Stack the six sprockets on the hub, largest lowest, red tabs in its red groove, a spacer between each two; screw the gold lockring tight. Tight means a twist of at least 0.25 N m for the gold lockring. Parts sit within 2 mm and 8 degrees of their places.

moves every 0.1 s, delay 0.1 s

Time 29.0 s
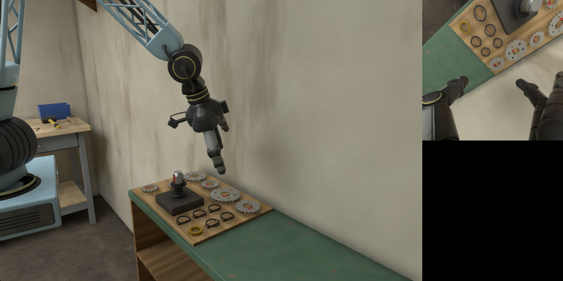C516 R505566455528594520494481598103t500436676i530625656m500562678r470625656e400426419

R510524549481462506500e553519518
R512528551483462508500e557524521
R511529547486465509500r500501500
R509530545488468509500i500499501r500500501
R508534541491471508500r500500501
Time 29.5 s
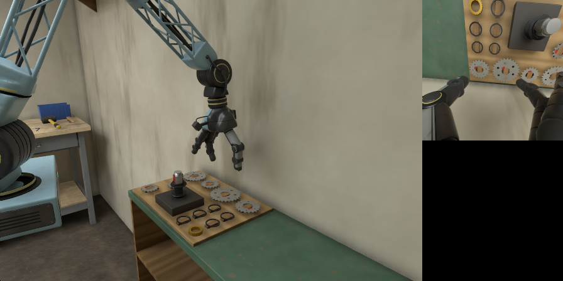C516 R510580479509600501434505575103t500436676i530625656m500562678r470625656e427438431

R507535532494478507500
R504530519497489504500
R501521509499497500500
R500509502
R500502500
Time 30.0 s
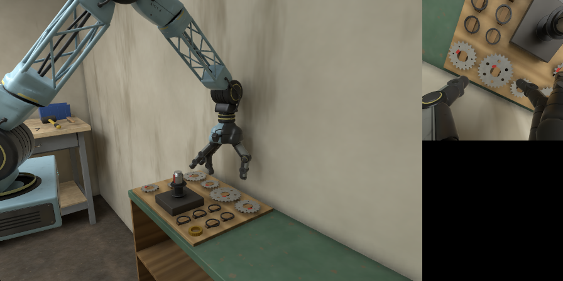C516 R512596494500600491412504548103t500436676i530624657m500562678r470623658e446452442

R500500499501500500500
Rr500502498
hold
R500504500
R500516501
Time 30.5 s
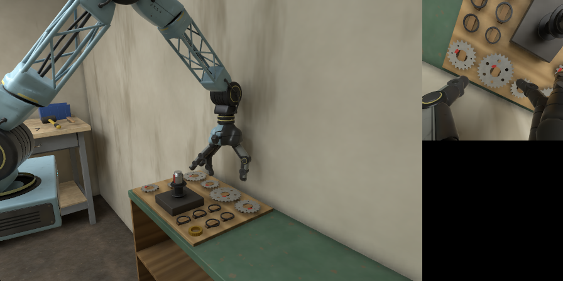C516 R512597494501600492412504548103t500436676i530624657m500562678r470623659e446452441

R499526501
R499526500
R499518499
R500508500
hold
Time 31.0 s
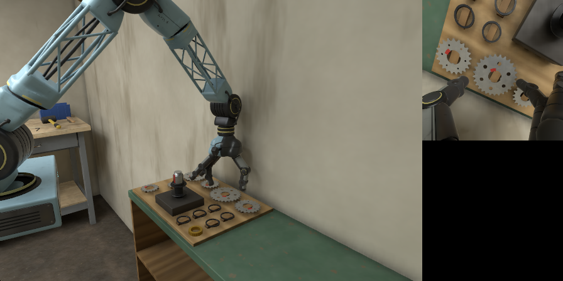C516 R512607494500600492413504548103t500436676i530624657m500562678r470623659e451457444

hold
R499504500499500499500
R499508500
R500509500
R501508499
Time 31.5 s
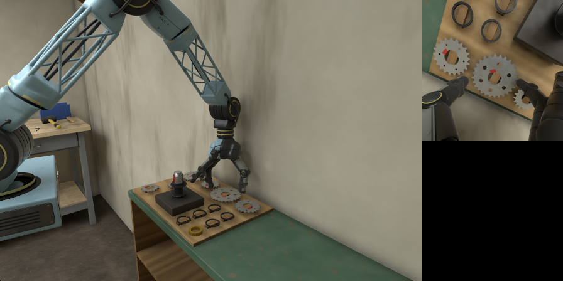C516 R511610494501600491413505548103t500436676i530624657m500562678r470623659e452457446

R500507500
R500505500
R500504500
R500503499
R500502500
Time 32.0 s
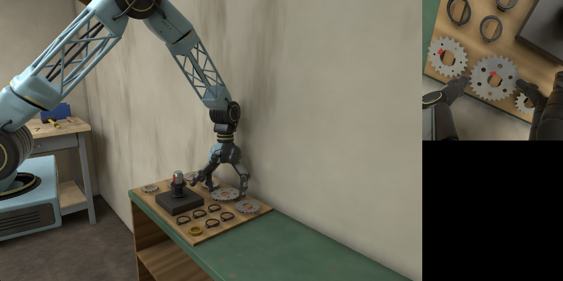C516 R512613494501600491413505548103t500436676i530624657m500562678r470623659e453459447

hold
hold
R500501500
R500502500
hold
Rm500499500
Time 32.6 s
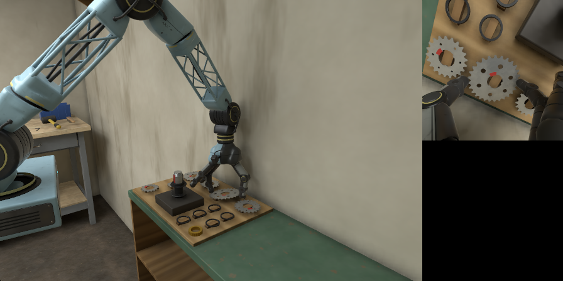C516 R512614494501600491413505548103t500436676i530624657m500562678r470623659e454460447

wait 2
Rt500503500m500496500r500502498
Rt500501500m500498500
R500500499t500504500i500497503m500493500r500499500
Rt500505501i500493506m500492501r500496503
Rt500506501i500493506m500491501r500494505
Ri500492506m500492500r500496503
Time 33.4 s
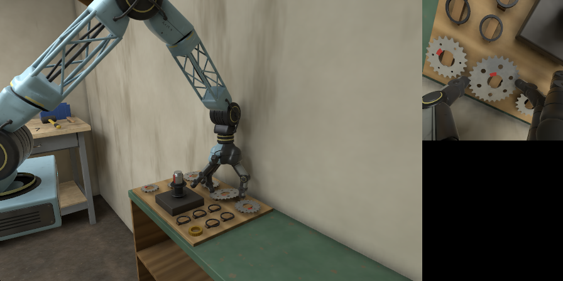C516 R512614494501600491413505548098t500438676i530620661m500559678r470616664e454460446

Ri500492506r500497502
Rt500505500i500492506
R500500500i500492505
R500499500
R500496500i500496502r500499500
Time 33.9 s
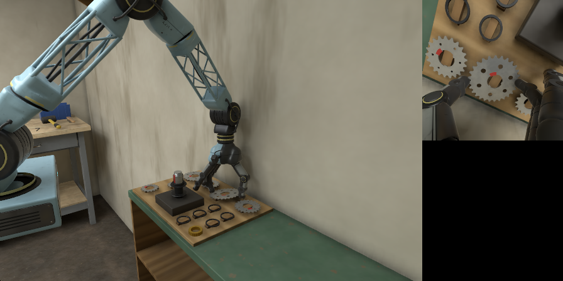C516 R512614494501600491412505548098t500438676i530608670m500559678r470611668e454460446

R500493500i500495503
R500490500
R500488500i500495502r500505497
R500489500
R500494500
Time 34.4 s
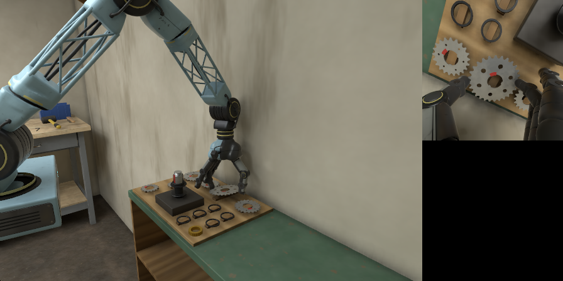C516 R512609494501600491413505548098t500438676i530601673m500559678r470606672e452457445

hold
hold
R496484499500503500500
R491468498500508499500
R480457494500517498500
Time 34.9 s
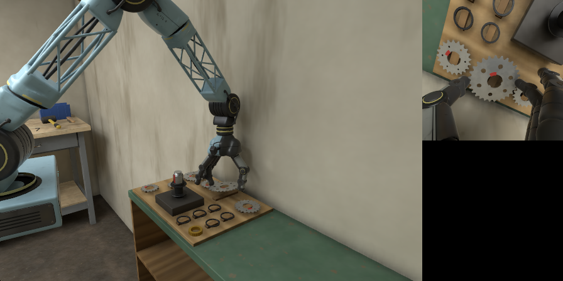C516 R511604494501600491414506551098t500438676i530600673m500559678r470610669e450455445

R469457491501525497500
R460461488502529497500
R454466486502531498500
R451473485501528499500
R450480485501522499500
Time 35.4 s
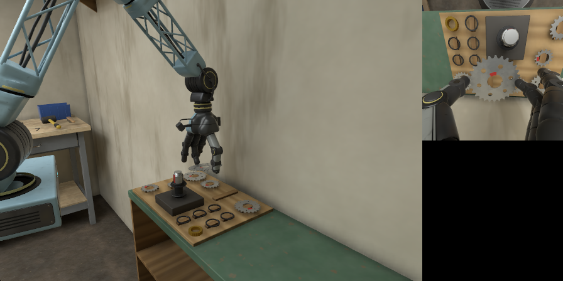C516 R491583487503600493449507586098t500438676i530600673m500559678r470610669e425438440

R452489486501512500500
R458497487500504501500
R472507491
R484512495
R493509498
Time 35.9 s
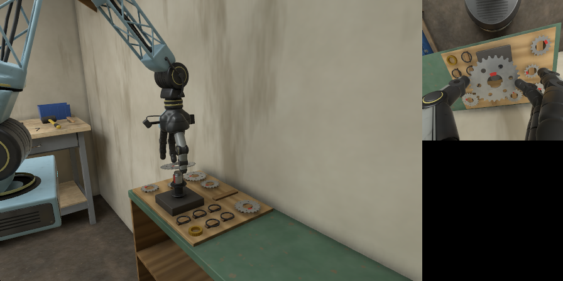C516 R470581480503600494464507593098t500438676i530600673m500559678r470610669e405429435

hold
hold
hold
R502503500500498501500
R503506501500496501500
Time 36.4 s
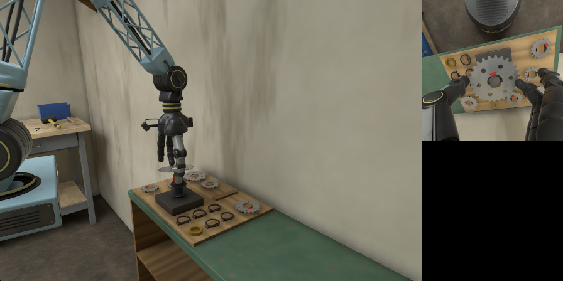C516 R469583480503600494463507593098t500438676i530600673m500559678r470610669e406429435

R504507501500495501500
R503506501499495501500
R502506501499497500500
R501505501499499499500
R500503500499500499500
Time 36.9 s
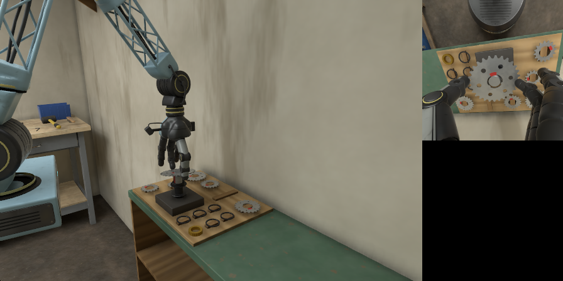C516 R471587481502600493456507590098t500438676i530600673m500559678r470610669e411431437

R499502500
R499502499500505499500
R500501498500508499500
R500500498501506499500
hold
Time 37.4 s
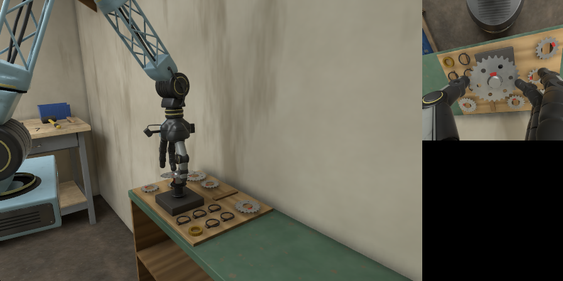C516 R471588480503600492463509593098t500438676i530600673m500559678r470610669e411431438

R501501498503500501500
R501501498505500502500
R501502498507500503500
R500502498508500503500
R500504498508500503500
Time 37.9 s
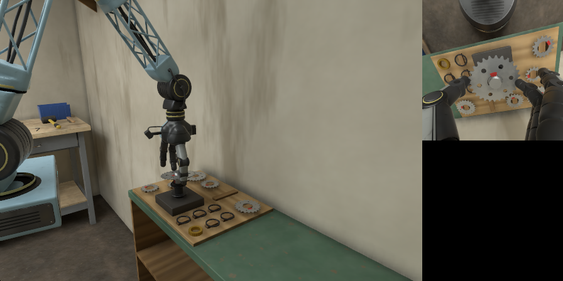C516 R471589480499600500464500593098t500439676i530600673m500560678r470610669e412431435

R500505499507500502500
R500507499505500501500
R500508500
R500509500501500501500
R501509500501500501500
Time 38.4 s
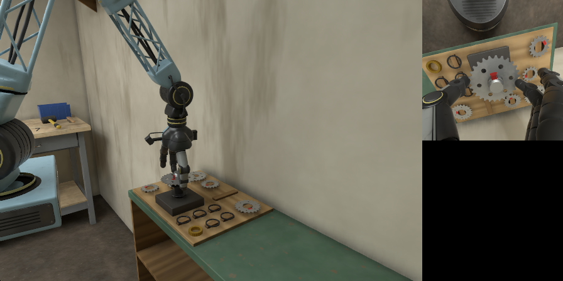C516 R471593479497600509464490593098t500439676i530600673m500559678r470610669e416432431

R501505499501500500500
R500502500t500503500m500493500
Rt500501500m500498500r500501500
R500499500t500499500m500501500
hold
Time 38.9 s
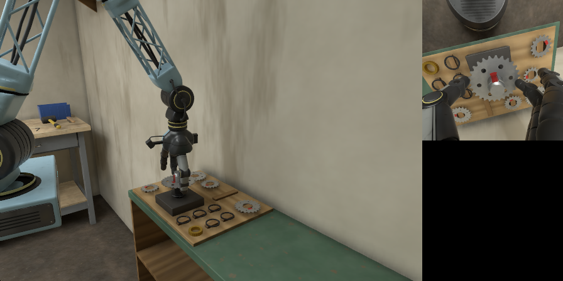C516 R471595479496599510464489593098t500438676i530600673m500560678r470609669e419433431

Rt500499500m500501500r500500501
Rt500498500m500502500r500498502
Rt500498500m500503500r500499501
Rt500498500
Ri500512493r500508494
Ri500515491
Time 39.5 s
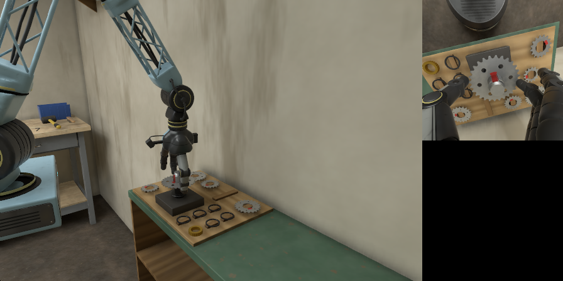C516 R471595479496599510464489593103t500436676i530600673m500562678r470609670e418433431

Ri500515491
Ri500512492r500505496
Ri500510493r500505496
Ri500506495r500505496
Ri500503497r500505496
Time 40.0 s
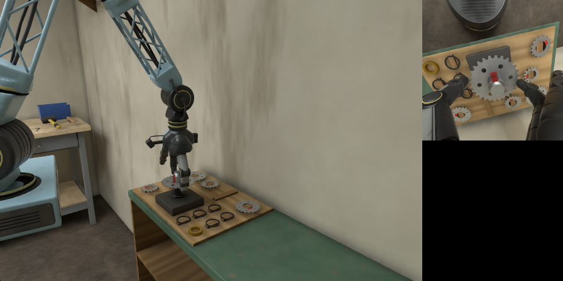C516 R471595479496599510464489593104t500436676i530622659m500563678r470615666e418433431

Rr500505496
Ri500502498r500505496
R500499500i500504496r500505496
R500493500500501500500r500505495
R502487499t500501500i500503497m500498500r500505496
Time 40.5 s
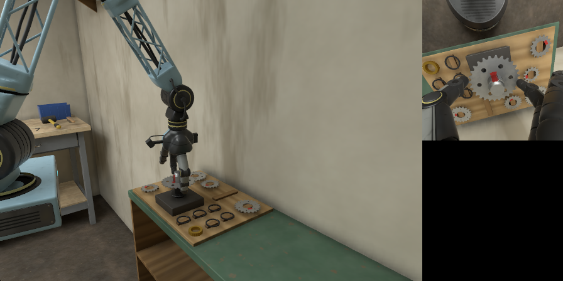C516 R471594479496599510464489593104t500436676i530622660m500563678r470621661e418433431

R506484497499503500500t500505500m500495500
R512484496499505500500t500508500m500491500
R518487494499507500500t500511500m500489500
R523493492498508501500m500489500
R526500491498508501500t500506500m500489495
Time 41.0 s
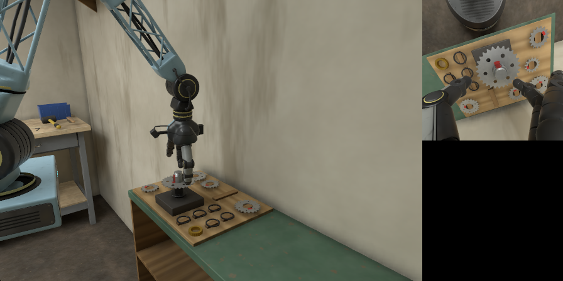C516 R477586477497600509473491596086t500444676i530621661m500553678r470622659e414431429

R527507491498509500500t500505500m500488490
R525511491497510499500t500506498m500489486
R523514492497510499500t500509492m500490487
R521517493498510499500t500511488m500496493
R519520493498510499500t500511484m500497496
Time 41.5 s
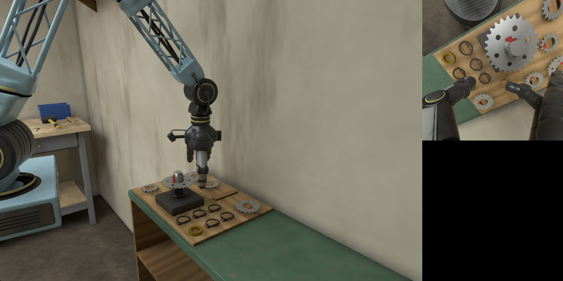C516 R491592473498600505491495599057t500454672i530621661m500534662r470623659e424436432

R517522494498510499500t500509492m500499499
R514524495498509499500t500506501i500501499m500492496r500499500
R511524496498508499500t500496503i500504496m500500499r500502498
R508522497498507499500t500498497
R506520498498506499500t500500495m500504502
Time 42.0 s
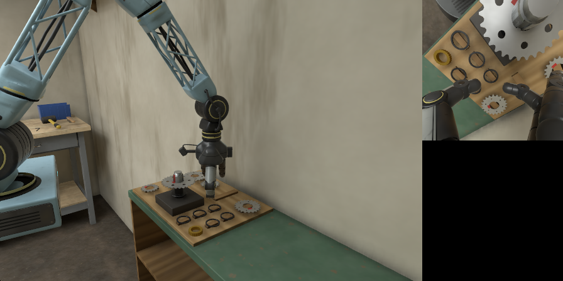C516 R499604470499600502508499600044t500464663i530620661m500530659r470620661e435443437

R504517499499505499500t500502500i500503497m500495499r500503497
R502515499t500498502i500505496m500501501r500504497
R501512499500502499500t500500499m500499500
R500510499t500501497m500503501r500504496
R500508500i500504496r500502498
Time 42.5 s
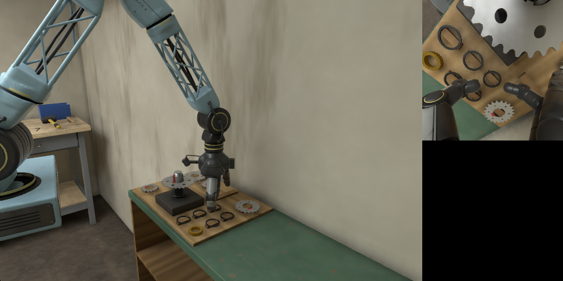C516 R501613470500600500515500599045t500464660i530622660m500531660r470623658e441448441

hold
R500501500
Ri500504496
Ri500503497
hold
R499503500499501500500
R499506499
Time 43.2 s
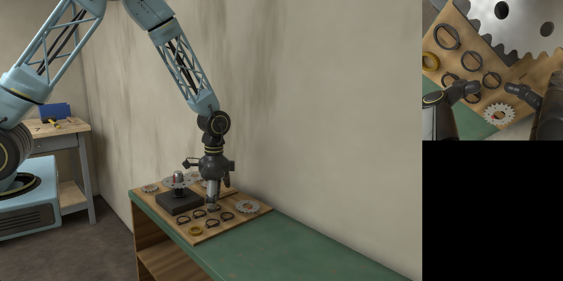C516 R501614470500600500515500599045t500465658i530621660m500533660r470625657e443449442

R500507500i500503497
R500507500500500501500
R500505500
R501504500i500503497
hold
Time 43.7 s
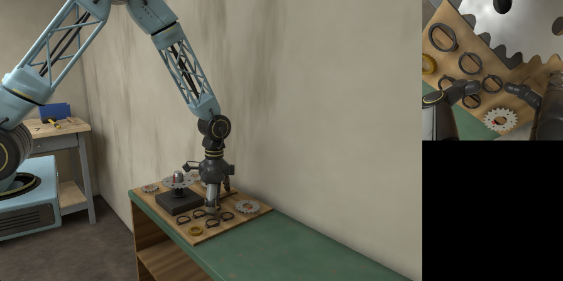C516 R501618470499600499516501599045t500465658i530620662m500533660r470625657e445451443

Ri500503497
Rt500503500i500506495m500498500
Rt500507500m500495500
hold
Ri500503497m500495500
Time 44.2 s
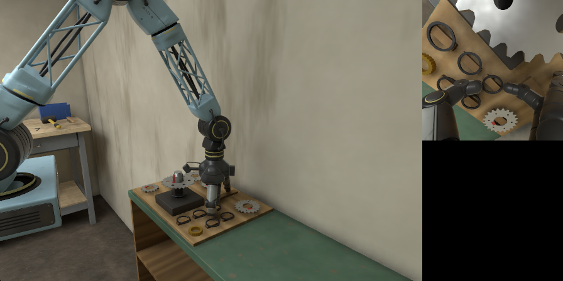C516 R501618470499600499516501599039t500468658i530623659m500530660r470625656e445451443

Rt500500499i500501499m500498499r500499501
Rt500501499i500498502m500495498r500494505
Ri500495504r500493506
Rt500502499i500493506m500495498r500493506
Rt500503499i500493505r500492506
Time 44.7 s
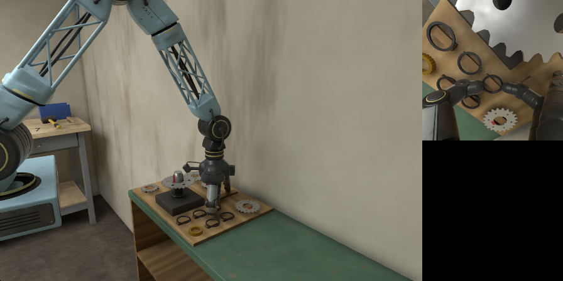C516 R501618470500600500516500599036t500469658i530619662m500528660r470622659e445451443

Ri500493505m500496499r500492506
hold
R499501499i500494504r500492506
R499500499i500494504
R499498499
R499495499t500503499i500496503m500496499r500492506
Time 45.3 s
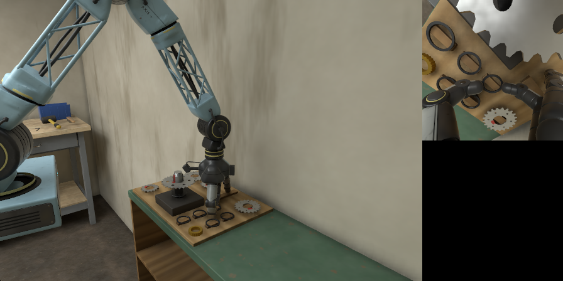C516 R501618470500600500516500599035t500470658i530610669m500528659r470619661e445451443

R500491499i500497502r500492506
R500489500r500492505
R500492500i500501499r500492505
Ri500501499r500493504
Ri500500499r500494503
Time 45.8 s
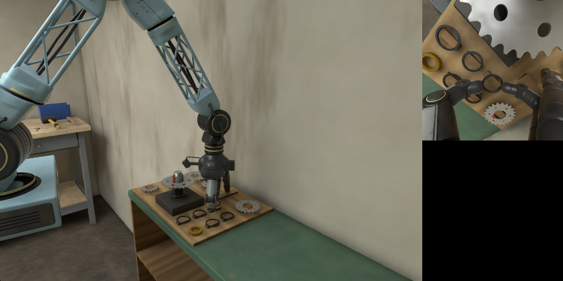C516 R501614469500600500516501599035t500470658i530605671m500528660r470608669e442449442

Ri500498501r500496502
R499497501i500496502
R497483502500500498500
R492467503500500497500
R481456506499500496500
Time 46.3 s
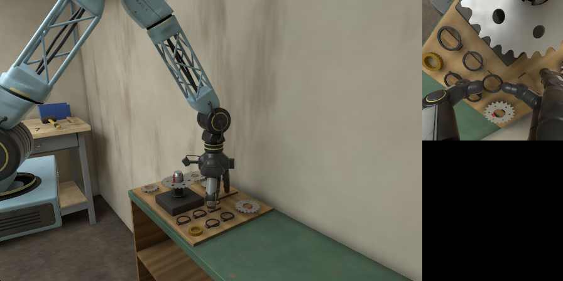C516 R501611470501600499516500599035t500470658i530603672m500528660r470602672e440447442

R472453511499500494500
R463457516499499493500
R456463518498499493500
R454476518498500494500
R457488518499500495500
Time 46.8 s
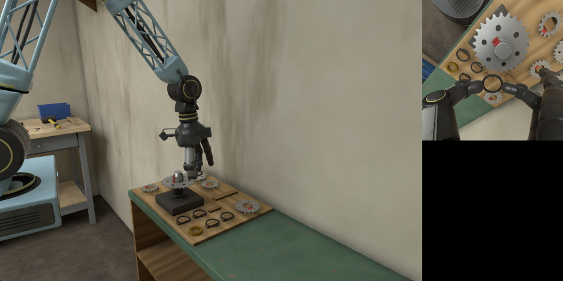C516 R484588476513599498515500599035t500470658i530602673m500528660r470602673e410431439

R469501513499500497500
R482511507
R493511503500500500500
R498504501
hold
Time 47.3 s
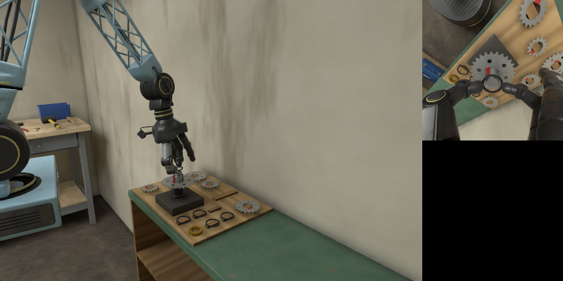C516 R470588482518598497515500599034t500470658i530602673m500528660r470602673e400429441

hold
R503505500500500501500
R504509500
R503509500
R501506500500500499500
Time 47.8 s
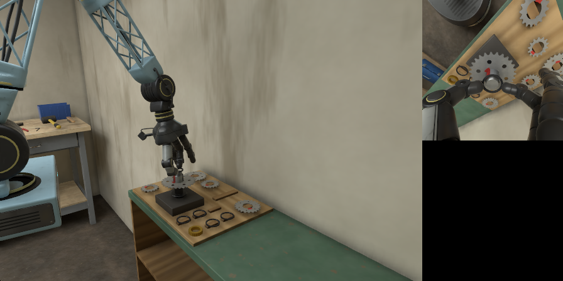C516 R470590481518598497515500599034t500470658i530602673m500528660r470602673e402429442

R499503500
R500502500
R502502500
R502501499
R502501499
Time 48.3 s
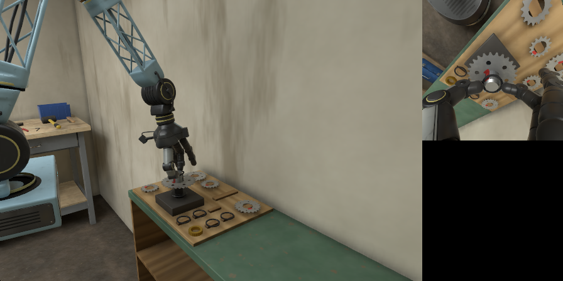C516 R471592482518598497515500599034t500470658i530602673m500528660r470602673e404430443

R502501499501500501500
R502501500501500503500
R502502500501500505500
R502503500501500507500
R502503500502500508500
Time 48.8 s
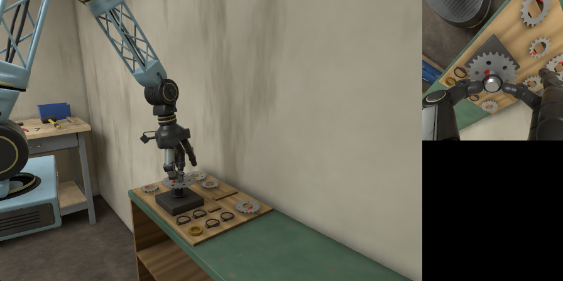C516 R471593481514599498515500599034t500470658i530602673m500528660r470602673e406431443

R502503500502500508500
R501504500502500507500
R500507501501500505500
R500508500
R500508500500500501500
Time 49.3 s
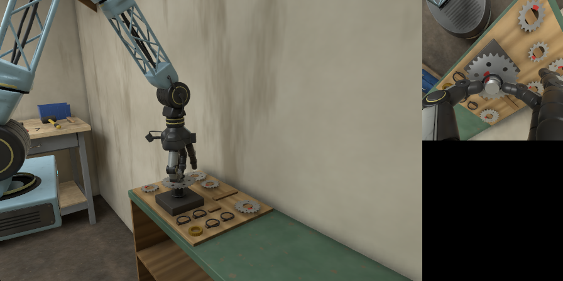C516 R471595481502600500515500599034t500470658i530602673m500527660r470602673e414433441

R500508500501500501500
R500505500501500501500
Rm500497499
R500500501t500501500m500499500
Rt500499500m500501500
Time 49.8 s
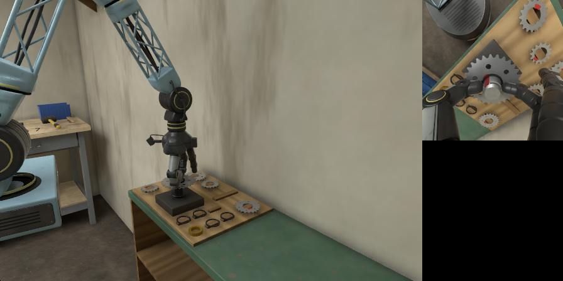C516 R471598481500600501516499599034t500470658i530602673m500527660r470602673e417434442

hold
Rt500498500m500502500
Rm500502500
Rt500496500m500503500
hold
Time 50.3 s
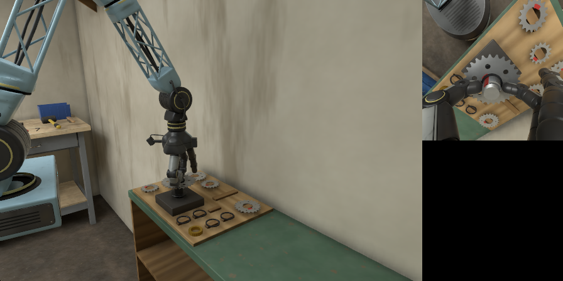C516 R471598482500600501515499599037t500468658i530602673m500529660r470602673e417434442

Rt500496500m500502500
hold
hold
R500499500m500501500
Rt500499501i500522485m500499500r500522485
Rt500502501i500516490m500495499r500516490
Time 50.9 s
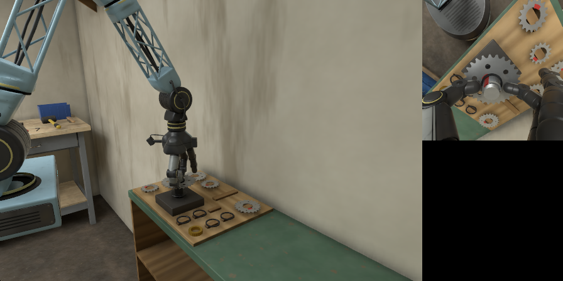C516 R471598482500600501515499599044t500464657i530602673m500531660r470602673e417434442

Ri500503498r500504498
Rt500501500i500507493m500502501r500508493
Ri500508493
R499497500
R498485502499497500500m500502500r500504497
